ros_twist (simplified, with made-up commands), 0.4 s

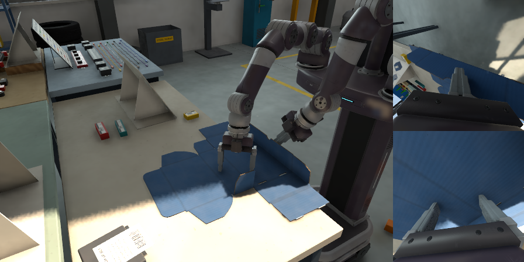R 586 30 818, 14 17 -98, -75 66 0, 93. L 406 23 862, 28 -49 -83, 18 87 -45, 0. Base. Camera 1014 622 1404, -37 -77 -52, -89 45 -3

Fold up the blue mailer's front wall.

right_twist: {linear: {x: 0.000, y: 0.000, z: 0.000}, angular: {x: 0.00, y: 0.00, z: 0.00}}
right_gripper: {position: 0.094}
left_twist: {linear: {x: 0.059, y: -0.006, z: -0.041}, angular: {x: -0.02, y: -0.01, z: 0.00}}
left_gripper: {position: 0.000}
cmd_vel: {linear: {x: 0.000, y: 0.000}, angular: {z: 0.000}}
